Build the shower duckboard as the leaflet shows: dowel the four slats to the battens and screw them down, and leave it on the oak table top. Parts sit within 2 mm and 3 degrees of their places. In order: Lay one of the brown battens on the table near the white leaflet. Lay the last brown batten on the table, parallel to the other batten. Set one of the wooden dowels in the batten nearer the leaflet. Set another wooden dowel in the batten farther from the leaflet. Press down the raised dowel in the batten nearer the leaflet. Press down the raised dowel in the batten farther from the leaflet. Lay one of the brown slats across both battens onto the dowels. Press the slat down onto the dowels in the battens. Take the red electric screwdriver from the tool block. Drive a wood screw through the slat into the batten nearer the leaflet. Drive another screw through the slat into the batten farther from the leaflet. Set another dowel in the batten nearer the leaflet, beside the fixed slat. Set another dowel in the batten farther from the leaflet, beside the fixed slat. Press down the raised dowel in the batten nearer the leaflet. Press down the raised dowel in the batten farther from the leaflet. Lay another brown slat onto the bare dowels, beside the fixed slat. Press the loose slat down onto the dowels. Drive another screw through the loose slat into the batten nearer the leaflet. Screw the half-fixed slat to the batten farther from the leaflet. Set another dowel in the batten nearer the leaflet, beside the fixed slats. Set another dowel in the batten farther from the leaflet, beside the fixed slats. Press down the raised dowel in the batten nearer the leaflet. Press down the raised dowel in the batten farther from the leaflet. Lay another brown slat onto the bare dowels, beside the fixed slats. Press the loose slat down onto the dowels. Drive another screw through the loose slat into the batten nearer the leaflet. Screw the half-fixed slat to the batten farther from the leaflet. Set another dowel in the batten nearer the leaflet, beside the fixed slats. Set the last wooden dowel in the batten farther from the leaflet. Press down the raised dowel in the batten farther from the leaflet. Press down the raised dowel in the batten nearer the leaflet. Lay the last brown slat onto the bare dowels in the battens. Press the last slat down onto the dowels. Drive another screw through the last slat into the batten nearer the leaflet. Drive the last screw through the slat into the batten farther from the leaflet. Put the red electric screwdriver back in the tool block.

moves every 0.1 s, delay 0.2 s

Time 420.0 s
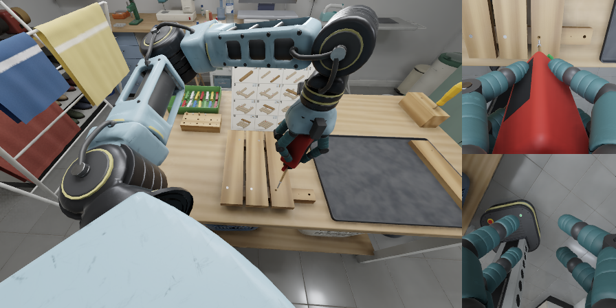C551 R617601232500600501554501416035t518474631i519526631m481526631r481474631e604553157 L537576311500600499600500495015t522515629i519484630m481485629r481518630e469537343 E546552

hold
hold
L497499501
hold
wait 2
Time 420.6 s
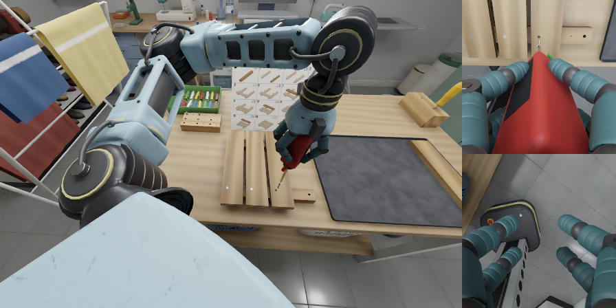C551 R617601232500600501554501416035t518474631i519526631m481526631r481474631e604553156 L537576312501600499600499495015t522515629i519484630m481485629r481518630e469538343 E546552

hold
L499503500
L499506500
L499508501500501500500
L499507501
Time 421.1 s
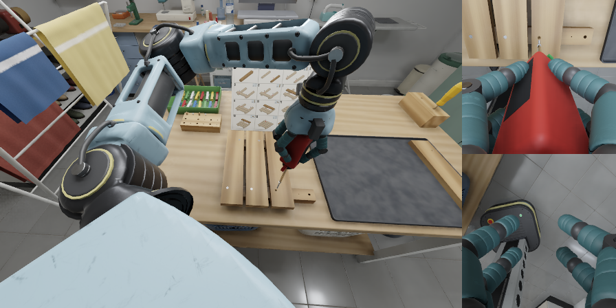C551 R617601232500600501554501416035t518474631i519526631m481526631r481474631e604553157 L537577312500600499600500495015t522515629i519484630m481485629r481518630e469538343 E546552

L499505501
hold
hold
hold
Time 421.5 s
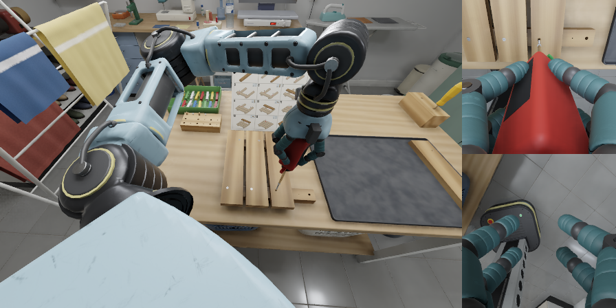C551 R617601232500600501554501416035t518474631i519526631m481526631r481474631e604553156 L537579312500600499600500494015t522515629i519484630m481485629r481518630e469539344 E546552

L498501499
L498503500
L498505500
L499505500
hold
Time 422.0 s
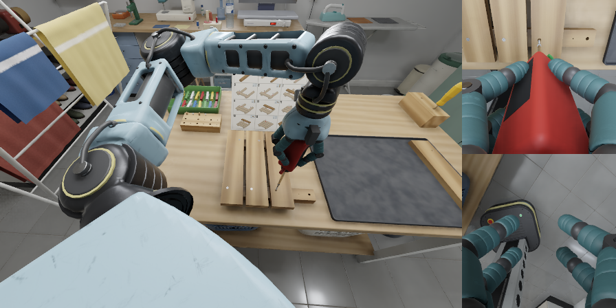C551 R617601232500600501554501416035t518474631i519526631m481526631r481474631e604553156 L537581312500600499600500494015t522515629i519484630m481485629r481518630e468540344 E546552

Lt497470482i499544467m499543465r499454466
hold
hold
L498503499
L498508499
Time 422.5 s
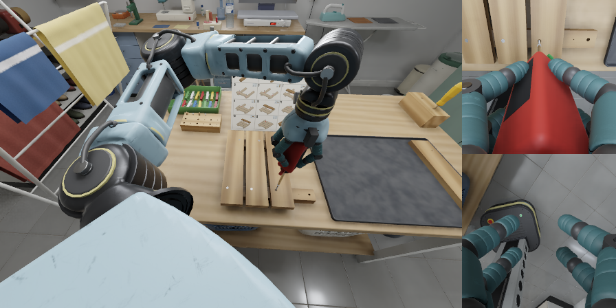C551 R617601232500600501554501416035t518474631i519526631m481526631r481474631e604553156 L537582312500600499600500494015t522515629i519484630m481485629r481518630e468540344 E546552

L498511499
L499510499
L499508500
L499507500
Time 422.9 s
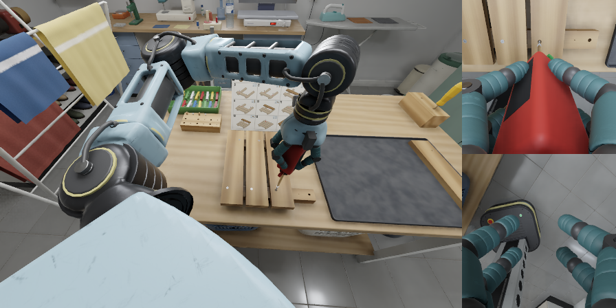C551 R617601232500600501554501416035t518474631i519526631m481526631r481474631e604553156 L537585312500600499600500494015t522515629i519484630m481485629r481518630e468542344 E546552

L498508499
L499510500
L499511501e500501500
L499511501i500544466m500542468r500454464
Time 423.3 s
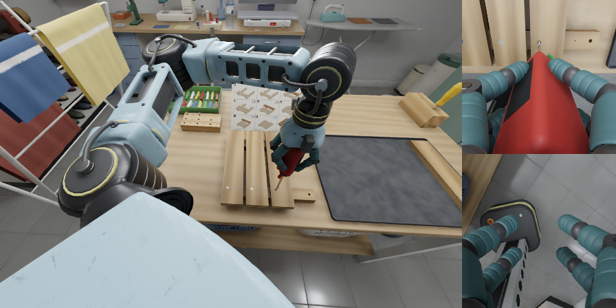C551 R617601233500600501554501416035t518474631i519526631m481526631r481474631e605553157 L537586312501600499600499495015t522515629i519484630m481485629r481518630e468542345 E546552

L499512501
hold
hold
L498512501
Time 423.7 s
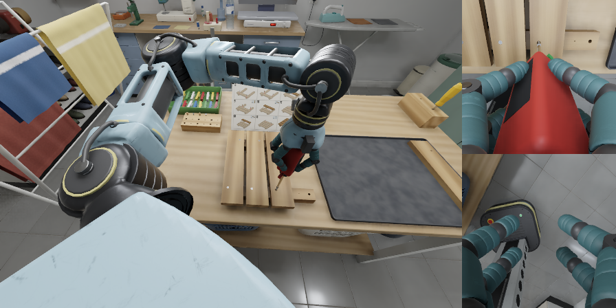C551 R617601233500600501554501416035t518474631i519526631m481526631r481474631e605553158 L538587313501600500600499495015t522515629i519484629m481485629r481518630e468542345 E546552

hold
L498512501
hold
hold
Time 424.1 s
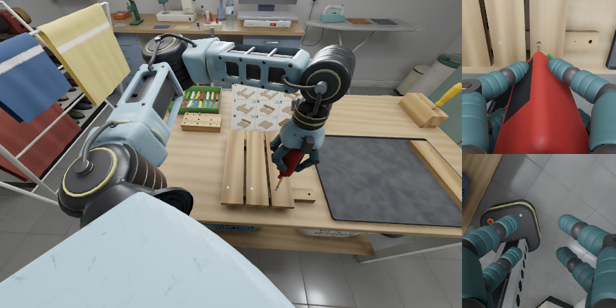C551 R617601233500600501554501416035t518474631i519526631m481526631r481474631e605553158 L538587313501600500600499495015t522515628i519484629m481485629r481518630e468542345 E546552

L499512501
hold
L498512500
hold
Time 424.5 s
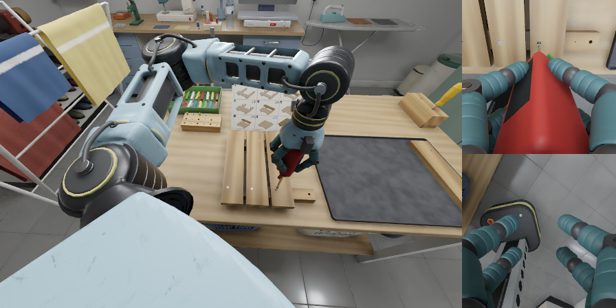C551 R617601233500600501554501416035t518474631i519526631m481526631r481474631e605553158 L538587313501600500600499495015t522515628i519484629m481485629r481518630e468542345 E546552

L498512501
L499512501
hold
L499512501
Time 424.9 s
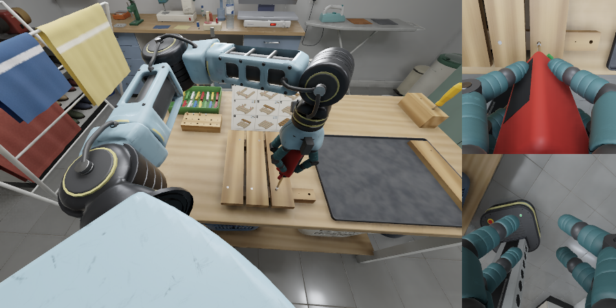C551 R617601233500600501554501416035t518474631i519526631m481526631r481474631e605553158 L538588313501600500600499495015t522515628i519484629m481485629r481518630e468542345 E546552

L498512501
hold
L498512501
hold
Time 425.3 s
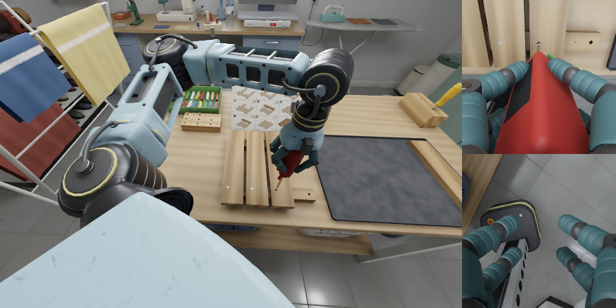C551 R617601233500600501554501416035t518474631i519526631m481526631r481474631e605553158 L538588313501600500600499495015t522515628i519484629m481485629r481518630e468542345 E546552

L499512501
hold
L498512500
L498512500
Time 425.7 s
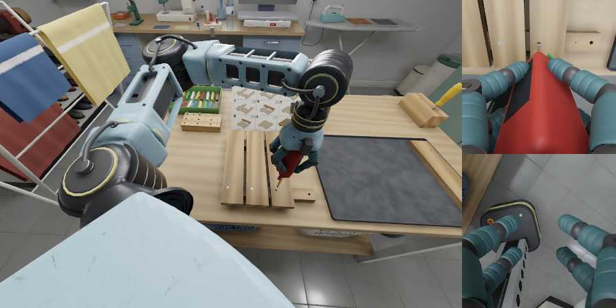C551 R617601233500600501554501416035t518474631i519526631m481526631r481474631e605553158 L538588313501600500600499496015t522515628i519484629m481485629r481518630e468542345 E546552

hold
L499512501
L499512501
L498512501
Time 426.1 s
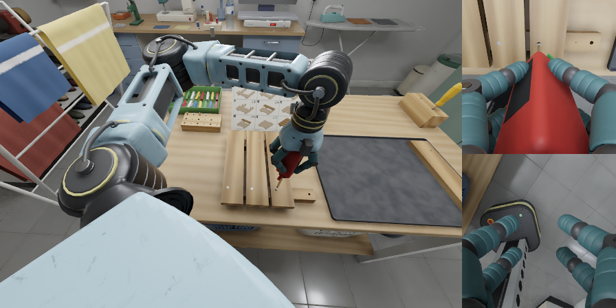C551 R617601233500600501554501416035t518474631i519526631m481526631r481474631e605553158 L538589313501600500600499496015t522515628i519484629m481485629r481518630e468542345 E546552

L498512500
L498512500
hold
L499513501
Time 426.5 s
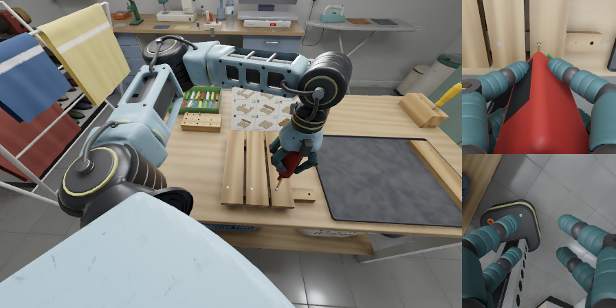C551 R617601233500600501554501416035t518474631i519526631m481526631r481474631e605553158 L538589313501600500600499496015t522515628i519484629m481485629r481518630e468543345 E546552

hold
hold
L498513500
hold
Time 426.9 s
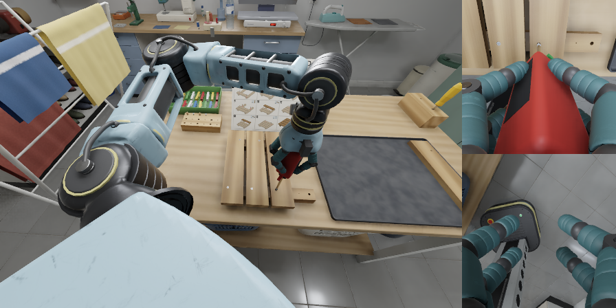C551 R617601233500600501554501416035t518474631i519526631m481526631r481474631e605553158 L538589313501600500600499496015t522515628i519484629m481485629r481518630e468543345 E546552

L498513501
hold
hold
hold
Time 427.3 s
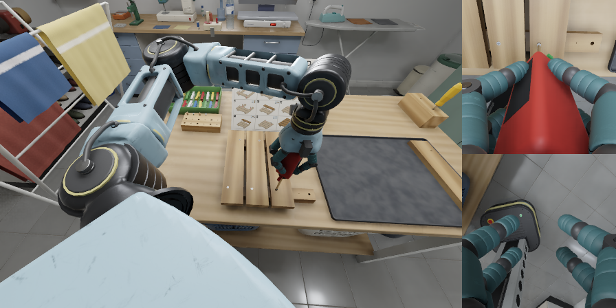C551 R617601233500600501554501416035t518474631i519526631m481526631r481474631e605553158 L538590313501600500600499496015t522515628i519484629m481485629r481518630e468543345 E546552

hold
hold
hold
hold
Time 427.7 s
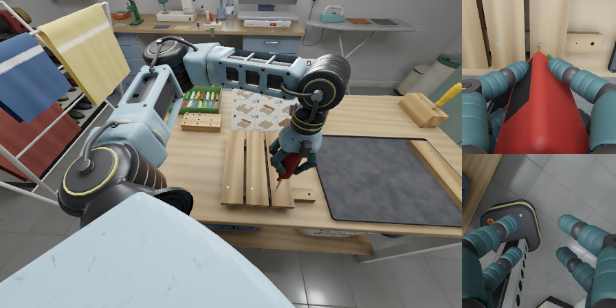C551 R617601233500600501554501416035t518474631i519526631m481526631r481474631e605553158 L538590313501600500600499496015t522515628i519484630m481485629r481518630e468543345 E546552

hold
hold
hold
L498511500
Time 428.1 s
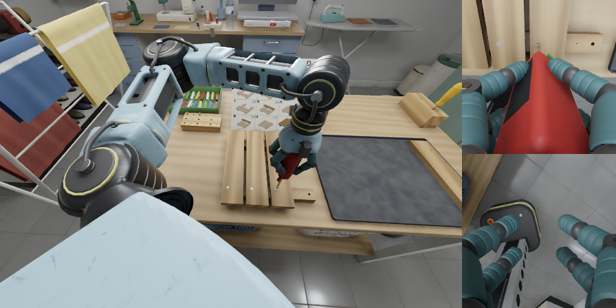C551 R617601233500600501554501416035t518474631i519526631m481526631r481474631e605553158 L538590313501600500600499496015t522515628i519484630m481485629r481518630e468543345 E546552

hold
L499511500
hold
L499511501
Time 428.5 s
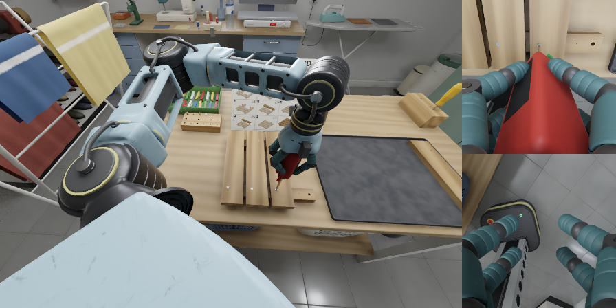C551 R617601233500600501554501416035t518474631i519526631m481526631r481474631e605553158 L538591313501600500600499496015t522515628i519484630m481485629r481518630e468543345 E546552

L498512501
hold
L498512500
hold
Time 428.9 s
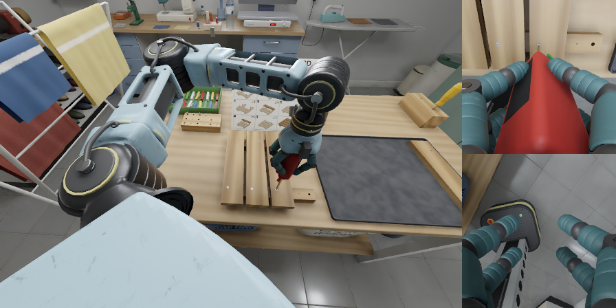C551 R617601233500600501554501416035t518474631i519526631m481526631r481474631e605553158 L538591313501600500600499496015t522515628i519484629m481485629r481518630e468543345 E546552

hold
L499512501
hold
L498513501
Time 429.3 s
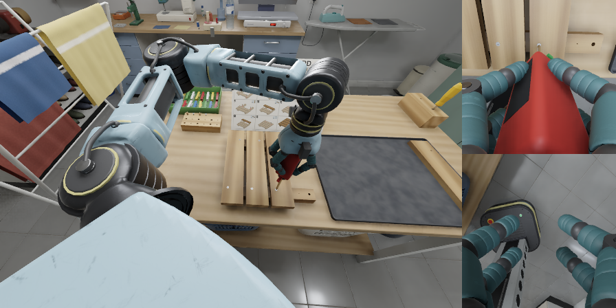C551 R617601233500600501554501416035t518474631i519526631m481526631r481474631e605553158 L538591313501600500600499496015t522515628i519484630m481485629r481518630e468543345 E546552

hold
hold
L499513501
L499513501
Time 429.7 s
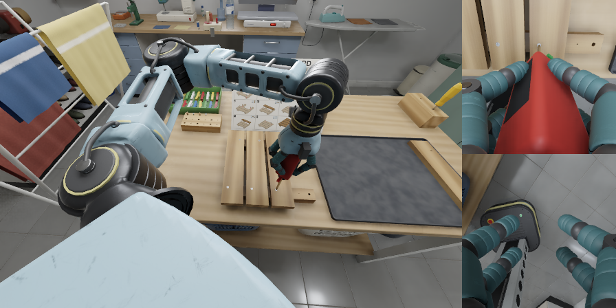C551 R617601233500600501554501416035t518474631i519526631m481526631r481474631e605553158 L538591313501600500600499496015t522515628i519484629m481485629r481518630e468544345 E546552

hold
L498514500
hold
hold
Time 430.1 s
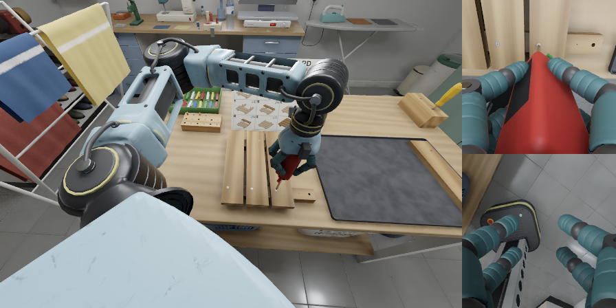C551 R617601233500600501554501416035t518474631i519526631m481526631r481474631e605553158 L538592313501600500600499497015t522515628i519484630m481486628r481519630e468544346 E546552

L499515501
hold
hold
hold
E494500
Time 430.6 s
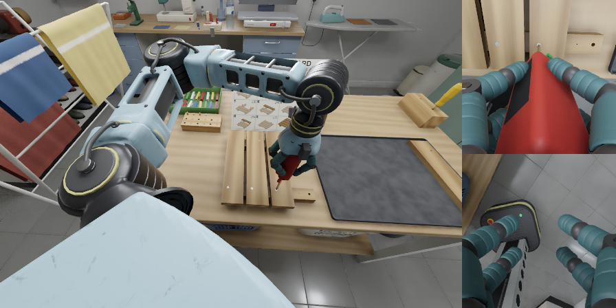C551 R617601233500600501554501416035t518474631i519526631m481526631r481474631e605553158 L538592313501600500600499497015t522515628i519484629m481486628r481519630e468544346 E546552

E477500
E451500
E421500
E392500
E368500
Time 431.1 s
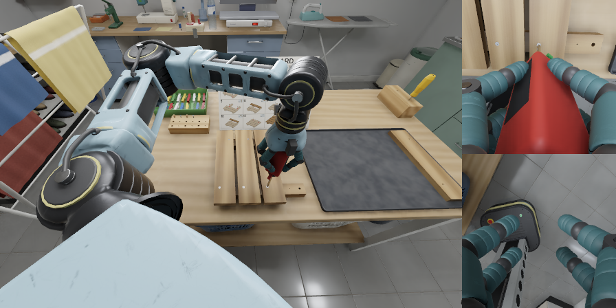C551 R616601247500600501564501423035t518474631i519526631m481526631r481474631e613553171 L528592317501600500600499509015t522515628i519484629m481486628r481519630e455544341 E539552

L498515501 E350500
E339500
E335500
E340500
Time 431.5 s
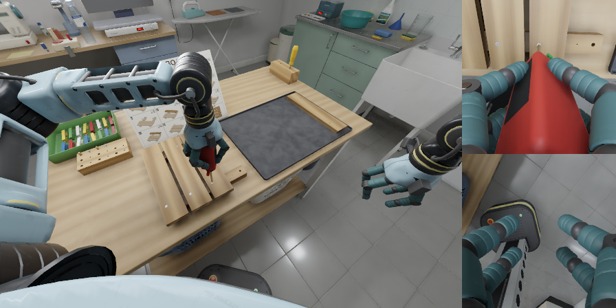C551 R582601314499600501598501478035t518474631i519526631m481526631r481474631e626553252 L470592315501600501573499568015t522515628i519484629m481486628r481519630e397544289 E501552

E352500
E371500
E396500
E426500
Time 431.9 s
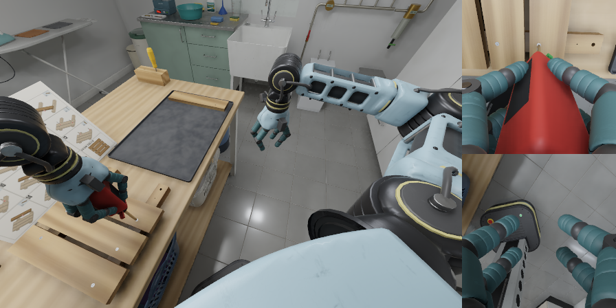C551 R514601346499600500590501543035t518474631i519526631m481526631r481474631e587553325 L425592278500600501516499599015t522515628i519484629m481486628r481519630e383544213 E463552

E458500
hold
hold
hold
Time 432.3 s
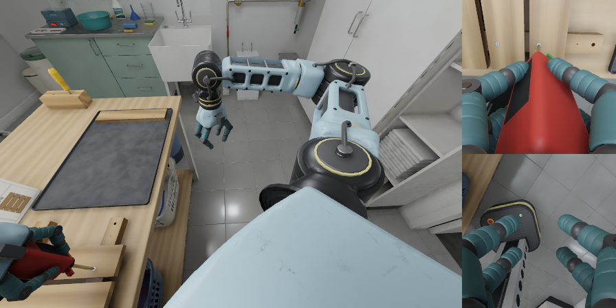C551 R485601346499600500577501564035t518474631i519526631m481526631r481474631e561553343 L416592258500600501491499600015t522515628i519484629m481486628r481519630e391544185 E449552

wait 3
L499507498
L499498498
L500488499
L504479500500504500500
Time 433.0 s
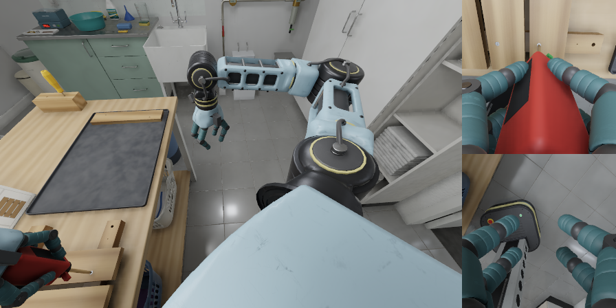C551 R484601346499600500576501565035t518474631i519526631m481526631r481474631e560553344 L416591256500600501490499599015t522515628i519484629m481486629r481518630e392544183 E448552

L514472500500510500500
L524472501500519501500
L531474502500526500500
L533476503499530500500
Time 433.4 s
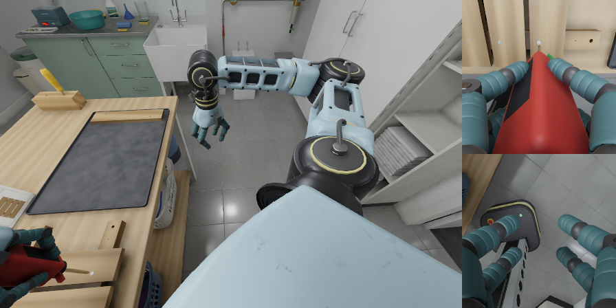C551 R485601345499600500576501565035t518474631i519526631m481526631r481474631e562552343 L419584256501600501498499600015t522515628i519484630m481485629r481518630e394540185 E449552

L531479503499528500500
L527482502500525500500e504488518
L521486501500518500500
L514490499500513500500
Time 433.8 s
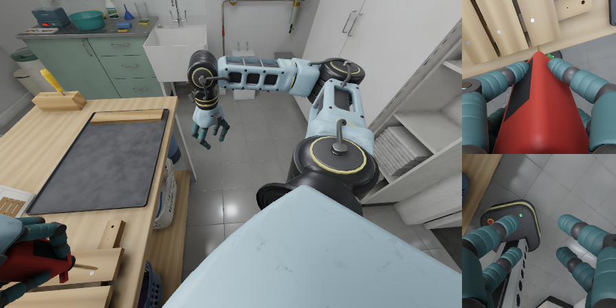C551 R485601345499600500576501565035t518474631i519526631m481526631r481474631e561552343 L428577258500600500528500596015t522515628i519484630m481485629r481518630e394537191 E448552

L508495499
hold
hold
hold
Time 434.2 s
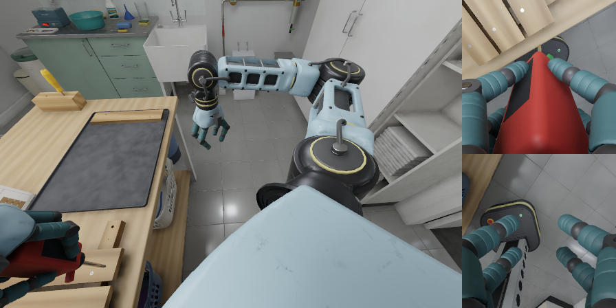C551 R485601345499600500576501565035t518474631i519526631m481526631r481474631e561553343 L434574258499600500545501589015t522515628i519484630m481485629r481518630e395534195 E448552

hold
hold
B498500507
B495500518
B491500531
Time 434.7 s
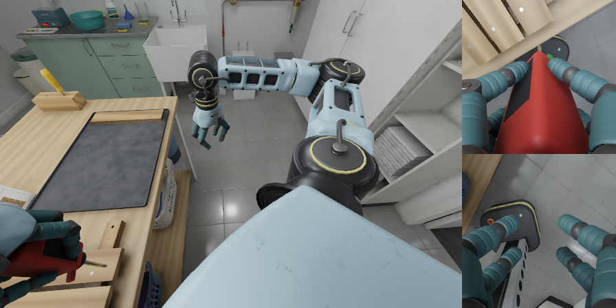C551 R485601345499600500576501565035t518474631i519526631m481526631r481474631e561553343 L434574258500600499545501589015t522515628i519484630m481485629r481518630e395535194 E448552

B487500543
B484500554
B482500563
B480500570
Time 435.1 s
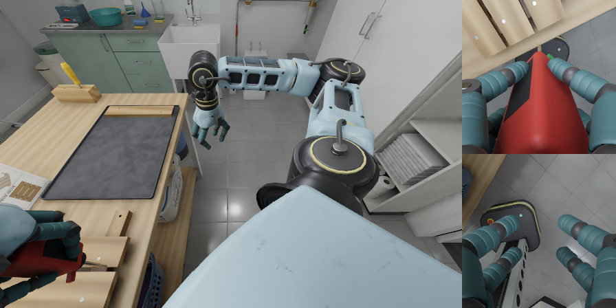C551 R485601345499600500576501565035t518474631i519526631m481526631r481474631e560552343 L435574258500600499545501589015t522515628i519484630m481485629r481518630e397534191 E449552

B479500574
B478500576
B478500575
B479499573
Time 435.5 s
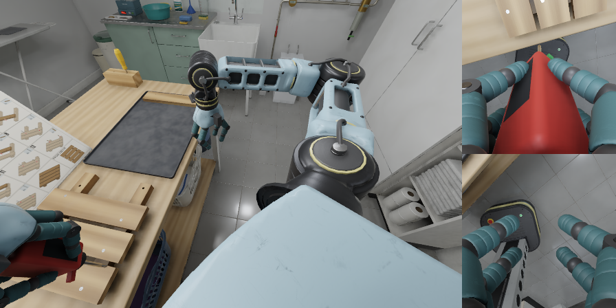C551 R485601345499600500576501565035t518474631i519526631m481526631r481474631e562552343 L434574258500600500545501589015t522515628i519484630m481485629r481518630e395535195 E449552

Lm500542467r500454465 B481499567
B483500560
B486500550
B489500539
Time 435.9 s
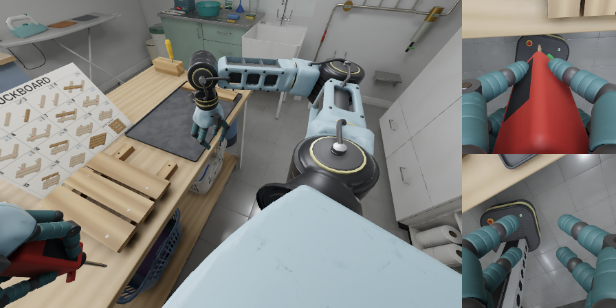C551 R485601345499600500576500565035t518474631i519526631m481526631r481474631e559553344 L434574258500600500545500589015t522515628i519484630m481485629r481518630e396535192 E449552

B492500527
B496501514
B500501508
B503503512
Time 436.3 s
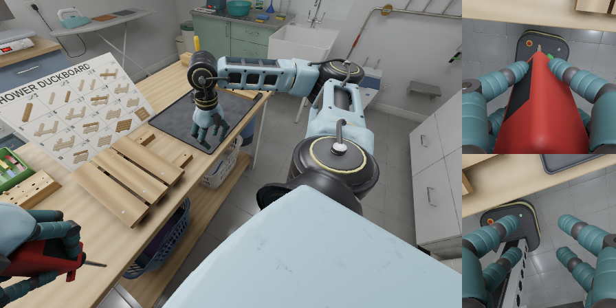C551 R485601346499600500576500565035t518474631i519526631m481526631r481474631e561553343 L434574258500600500545500589015t522515628i519484630m481485629r481518630e395535195 E449552

B505507524
B508511536
B511514548
B513517557
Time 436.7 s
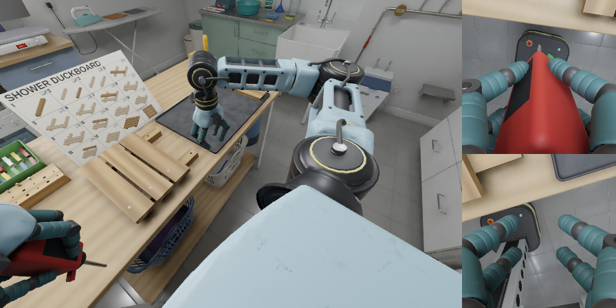C551 R484601345499600500576501565035t518474631i519526631m481526631r481474631e560553342 L434574258500600499545501589015t522515628i519484630m481485629r481518630e394535194 E448552

B514520565
B515521571
B516522575
B516523577
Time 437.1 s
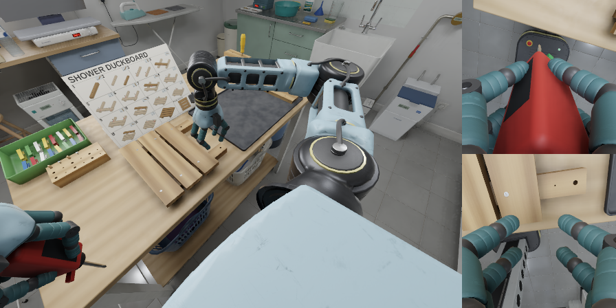C551 R485601345499600500576501565035t518474631i519526631m481526631r481474631e557552344 L434574258500600499545501589015t522515628i519484630m481485629r481518630e395535191 E448552

B516523576
B515522574
B514521570
B513519563
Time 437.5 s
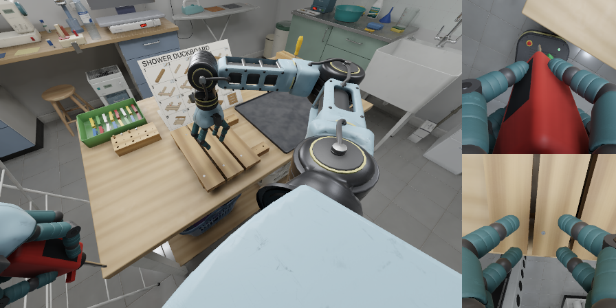C551 R485601345499600500576501565035t518474631i519526631m481526631r481474631e557552344 L434574258500600500545500589015t522515628i519484630m481485629r481518630e395535191 E449552

B512516555
B510513545
B508510534
B505506522
